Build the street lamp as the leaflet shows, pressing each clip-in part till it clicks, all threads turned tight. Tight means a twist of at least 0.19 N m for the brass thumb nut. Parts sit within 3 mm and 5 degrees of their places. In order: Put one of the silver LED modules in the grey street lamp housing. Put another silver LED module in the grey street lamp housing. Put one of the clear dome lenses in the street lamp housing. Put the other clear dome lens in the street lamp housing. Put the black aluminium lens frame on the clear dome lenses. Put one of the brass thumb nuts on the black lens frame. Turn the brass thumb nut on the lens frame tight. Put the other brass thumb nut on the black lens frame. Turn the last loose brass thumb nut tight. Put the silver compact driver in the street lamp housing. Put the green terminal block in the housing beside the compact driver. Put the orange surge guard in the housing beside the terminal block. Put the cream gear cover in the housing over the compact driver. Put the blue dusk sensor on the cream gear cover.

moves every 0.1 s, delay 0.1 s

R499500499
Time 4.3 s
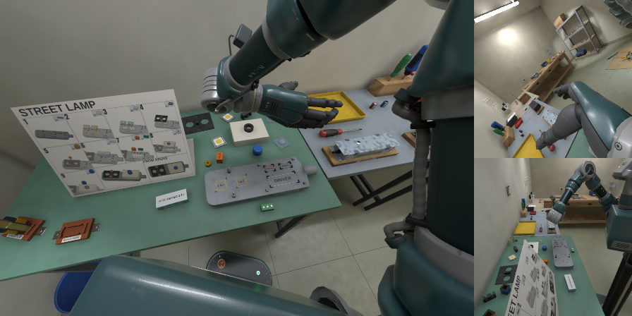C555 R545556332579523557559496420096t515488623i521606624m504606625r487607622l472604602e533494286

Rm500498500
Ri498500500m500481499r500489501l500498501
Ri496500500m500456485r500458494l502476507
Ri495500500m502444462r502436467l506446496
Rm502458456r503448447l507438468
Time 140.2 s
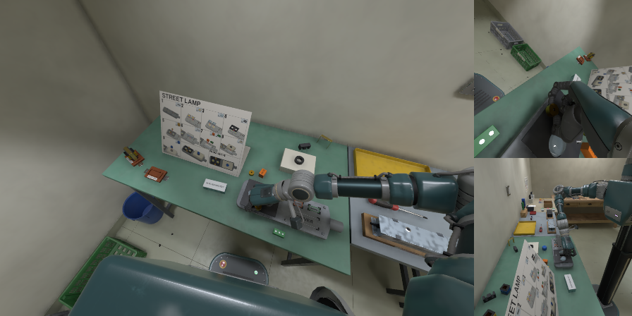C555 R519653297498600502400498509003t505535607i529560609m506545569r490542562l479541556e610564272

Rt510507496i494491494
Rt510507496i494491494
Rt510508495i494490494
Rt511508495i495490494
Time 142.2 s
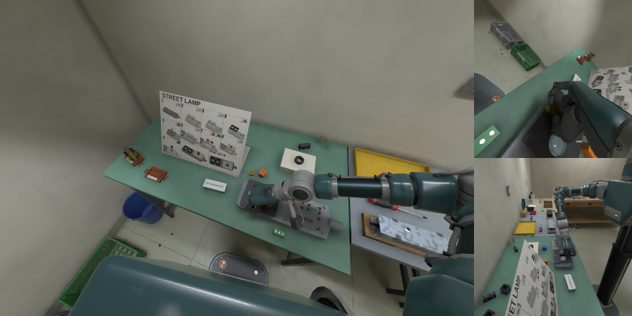C555 R519654297498600502400498509004t506534607i529561609m506545569r490542562l479541556e610564273

Rt509508496i493490494
Rt509508496i493490494
Rt510509495
Rt509509494i495489493
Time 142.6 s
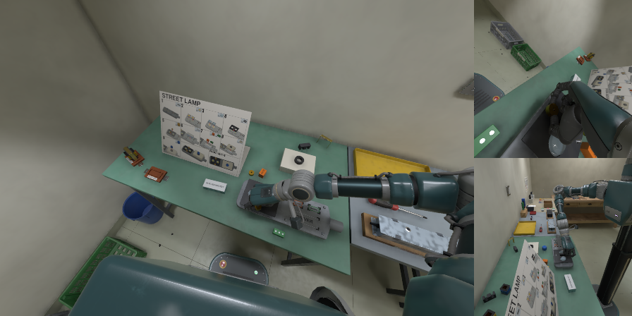C555 R519653298498600502400498509008t511532608i524564610m506545569r490542562l479541556e610564273

Rt508510494
Ri498488494
Rt501498499i499500499
Rt500497500i499503499
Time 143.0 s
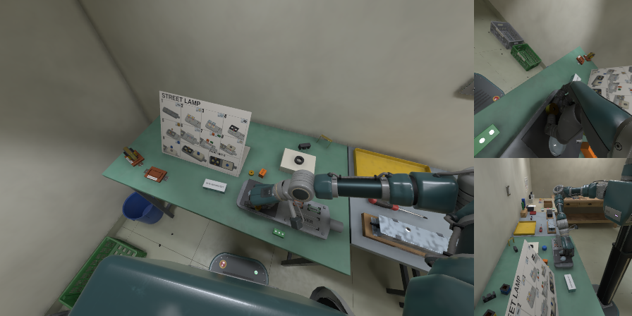C555 R519654297498600502400498509010t517530607i518564609m506545569r490542562l479541556e610564272

Rt499496500i500504499
Rt496498500i503503500
Rt491500500i508500500
Rt488502500i512497500
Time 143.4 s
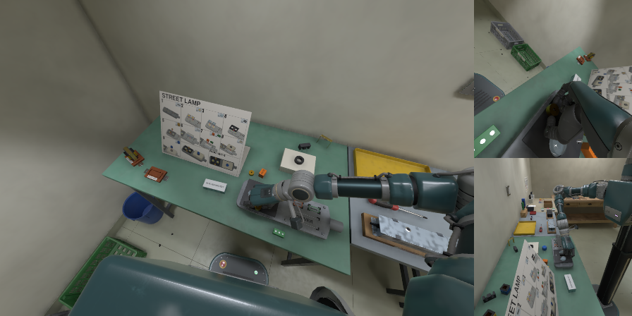C555 R519654297498600502400498509015t515526607i519568609m506545569r490542562l479541556e610564272

Rt489503500i510495500
Rt495505499i504494499
Rt503509498i498491497
Rt508513497i494488496
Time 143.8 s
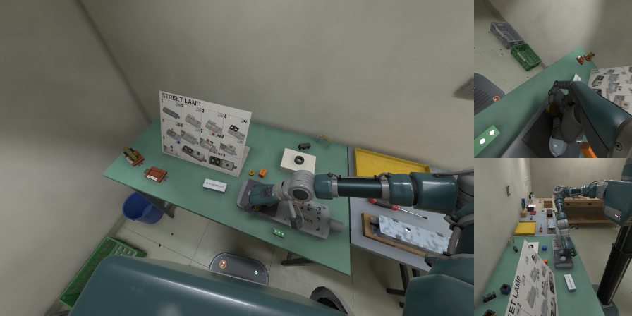C555 R519654297498600502400498509008t503531606i530562608m506545569r490542562l479541556e610564272

Rt510509498i494490496
hold
Ri493491495
Rt508508496i493490494
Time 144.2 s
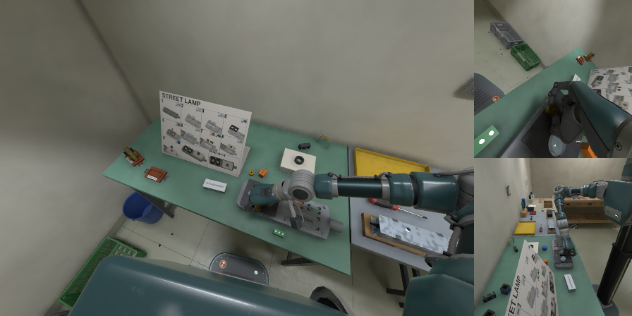C555 R519653298498600502400498509005t508533607i529561609m506545569r490542562l479541556e610564272

Rt509508496
Rt509509495i494490493
Rt509509495
Rt508509495
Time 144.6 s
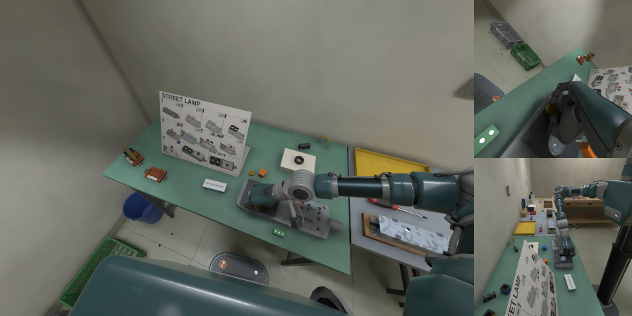C555 R519653298498600502400498509008t513532607i522564610m506545569r490542562l479541556e610564272

Ri498488494
Rt501498500i497499499
Rt501497499i499502499
Rt500497499i500504499
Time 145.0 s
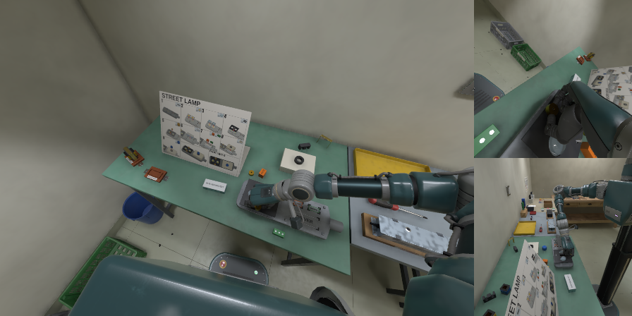C555 R519654297498600502400498509011t517529607i517564609m506545569r490542562l479541556e610564272

Rt498498500i502503500
Rt493499500i506501500
Rt489501500i511498500
Rt488503500i511496500
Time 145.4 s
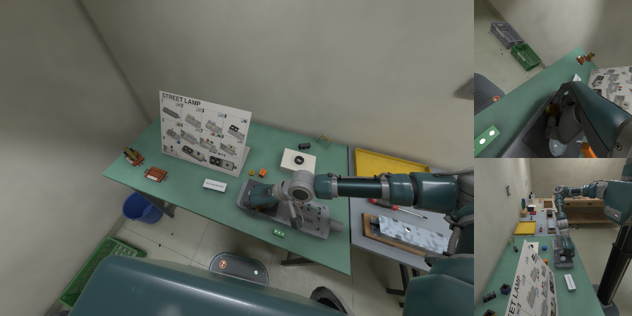C555 R519654297498600502400498509015t513527607i522567609m506545569r490542562l479541556e610564272

Rt493505500i507495500
Rt500508499i500492498
Rt506511498i495489496
Rt508512497i493488495
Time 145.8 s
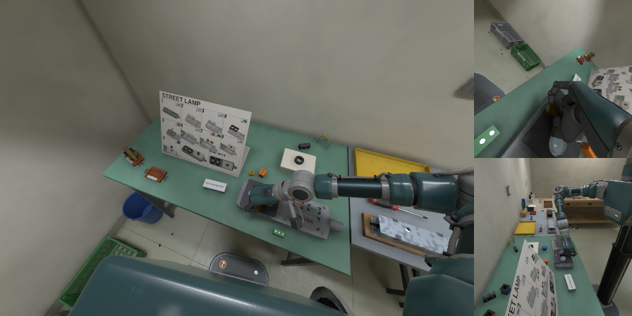C555 R519654297498600502400498509005t505533606i530561608m506545569r490542562l479541556e610564272

Rt508507498i494491496
Rt509507497
Ri493491494
Rt509508496
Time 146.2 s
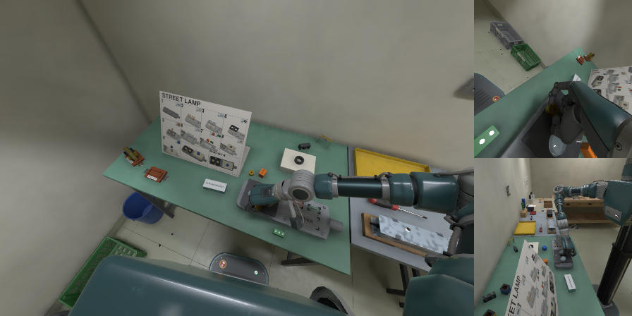C555 R519653297498600502400498509005t508533607i528561609m506545569r490542562l479541556e610564272

Rt509508496i494490494
Rt509508495i495489494
Rt509509495
Ri497489494
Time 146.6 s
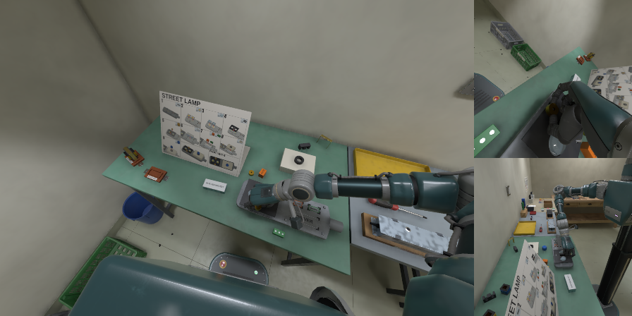C555 R519653297498600502400498509008t512532608i523564610m506545569r490542562l479541556e610564272

Rt506510495
Rt502498499i498501499
Rt501497499i499504499
Rt500497499
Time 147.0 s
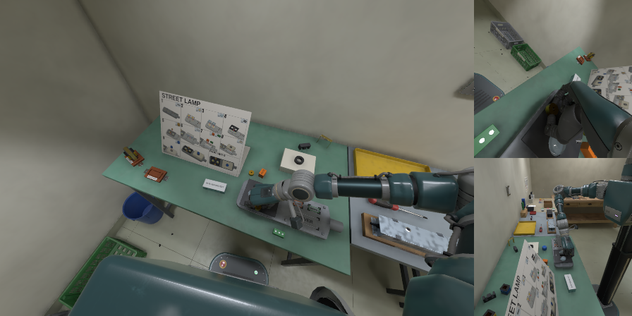C555 R519654297498600502400498509011t517529607i518565609m506545569r490542562l479541556e610564272

Rt496498500i504502500
Rt491500500i509499500
Rt487502501i512496500
Rt490504500i509495499
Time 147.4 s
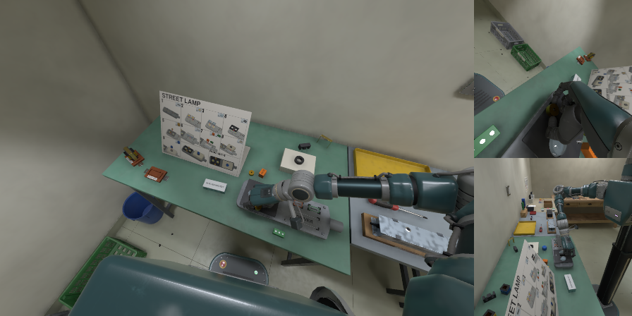C555 R519654297498600502400498509014t511527606i524567609m506545569r490542562l479541556e610564272

Rt496506500i502493499
Rt504510498i496490497
Rt508513497i493488496
Rt509508498
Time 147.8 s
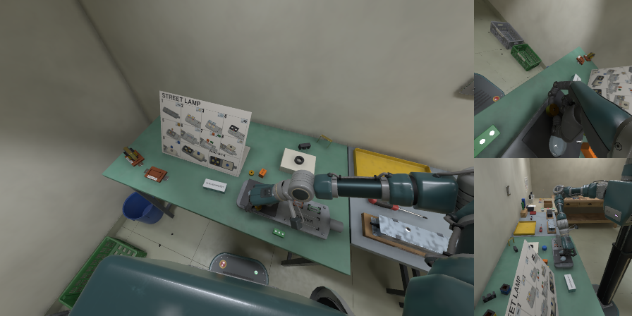C555 R519654297498600502400498509004t505534606i529560608m506545569r490542562l479541556e610564272

hold
Rt509507496i494491494
Rt509508496
Rt509508495i493491494
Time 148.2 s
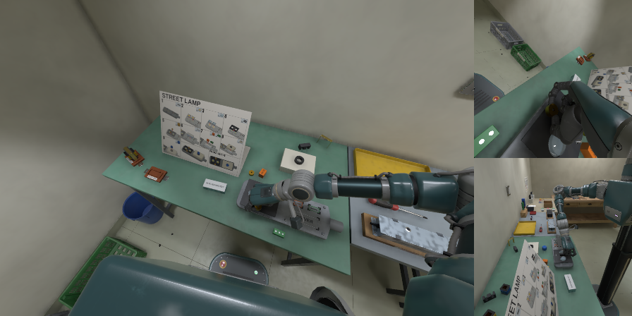C555 R519653297498600502400498509006t508533607i528561609m506545569r490542562l479541556e610564272

Rt509508495
Rt509509495i494490494
Rt508509495i496489494
hold
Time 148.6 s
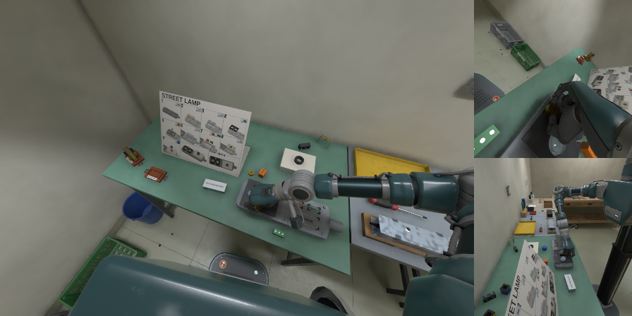C555 R519653297498600502400498509009t514531607i521564610m506545569r490542562l479541556e610564272

Rt502498499i497500499
Rt501497499i499503499
Rt501497499i500504499
Rt498498500i503503500
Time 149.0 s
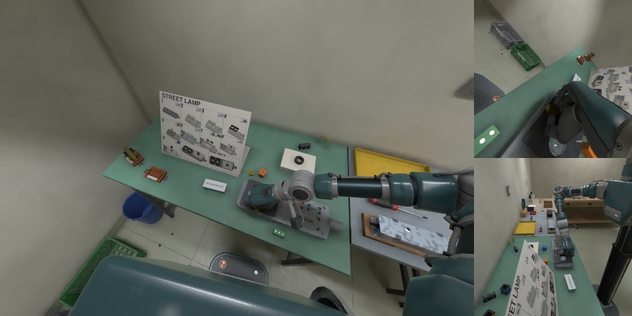C555 R519654297498600502400498509013t517528607i518566609m506545569r490542562l479541556e610564272

Rt492500500i507500500
Rt488502500i511497500
Rt488503500i511495500
Rt494504500i506494500
